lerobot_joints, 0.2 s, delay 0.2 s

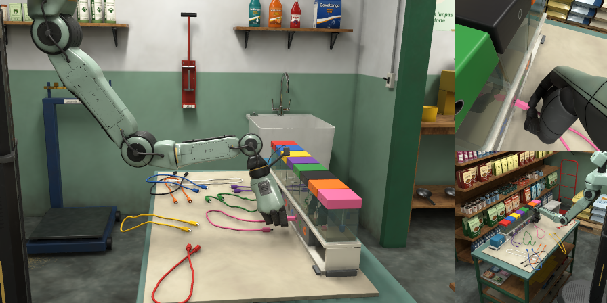R joints 23 29 71 -15 -80 97, 695 -288 47, 47 21 -86, -29 -88 -38, 0, tips 21 47 129, 25 63 132, 8 54 76, -14 52 68. Torso joints 746. Base. Camera 31 -1440 595, 37 90 -24, 93 -37 2
{"j1.pos": 22.8, "j2.pos": 28.7, "j3.pos": 71.0, "j4.pos": -14.9, "j5.pos": -80.3, "j6.pos": 96.6, "grip.pos": 0, "thumb_x.pos": 20.5, "thumb_y.pos": 46.8, "thumb_z.pos": 129.3, "index_x.pos": 25.0, "index_y.pos": 63.5, "index_z.pos": 131.7, "middle_x.pos": 8.2, "middle_y.pos": 54.2, "middle_z.pos": 75.8, "ring_x.pos": -13.6, "ring_y.pos": 51.6, "ring_z.pos": 67.6, "t1.pos": 745.7, "forward.pos": 0.0, "left.pos": 0.0, "turn_left.pos": 0.0}

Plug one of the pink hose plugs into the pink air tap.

{"j1.pos": 22.9, "j2.pos": 31.3, "j3.pos": 67.4, "j4.pos": -15.0, "j5.pos": -79.1, "j6.pos": 97.0, "grip.pos": 0, "thumb_x.pos": 26.9, "thumb_y.pos": 75.5, "thumb_z.pos": 109.2, "index_x.pos": 31.0, "index_y.pos": 36.4, "index_z.pos": 109.5, "middle_x.pos": 8.2, "middle_y.pos": 54.2, "middle_z.pos": 75.0, "ring_x.pos": -13.7, "ring_y.pos": 52.0, "ring_z.pos": 67.2, "t1.pos": 745.8, "forward.pos": -0.1, "left.pos": 0.0, "turn_left.pos": 0.0}
